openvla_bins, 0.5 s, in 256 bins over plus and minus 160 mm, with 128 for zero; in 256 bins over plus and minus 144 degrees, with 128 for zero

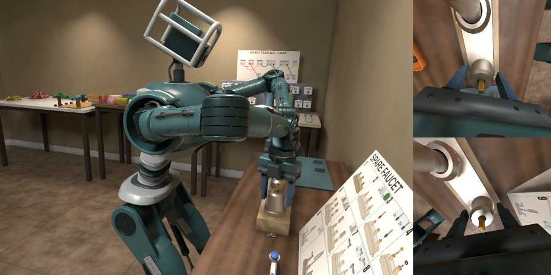R 201 176 813, -3 97 25, 80 17 -58, 64. L 261 128 1001, -1 97 26, -80 -17 58, 64. Base. Camera 458, 3 -97 -26

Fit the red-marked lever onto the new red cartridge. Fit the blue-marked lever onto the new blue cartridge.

129 85 115 131 125 126 107 129 94 120 126 125 128 107 128 128 128
